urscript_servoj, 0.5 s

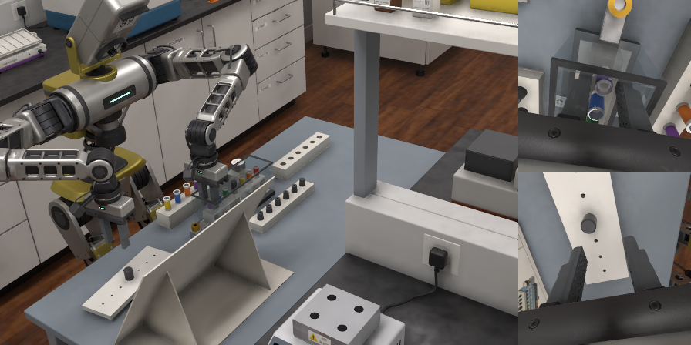R joints 119 68 -120 115 -82 83 -54, 385 -306 126, 0 0 -100, -99 -15 0, 40. L joints 102 9 -109 89 -77 73 -13, 424 -17 84, 0 0 -100, -100 0 0, 26. Torso joints 412. Base. Camera 1506 -1112 1071, -55 66 -51, 79 60 -7
servoj([2.0766, 1.1825, -2.1029, 2.0141, -1.4271, 1.4429, -0.9480]) # right
rq_move(163) # right
servoj([1.7860, 0.1488, -1.9092, 1.5603, -1.3470, 1.2736, -0.2295]) # left
rq_move(195) # left
set_torso([0.412])
set_base([0.000, 0.000, 0.0000])

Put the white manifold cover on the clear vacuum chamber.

servoj([1.9605, 1.1199, -2.1263, 1.9200, -1.4795, 1.3290, -0.9779]) # right
servoj([1.8748, 0.2422, -1.8793, 1.6280, -1.2838, 1.3294, -0.2655]) # left
set_base([0.000, 0.000, -0.0001])
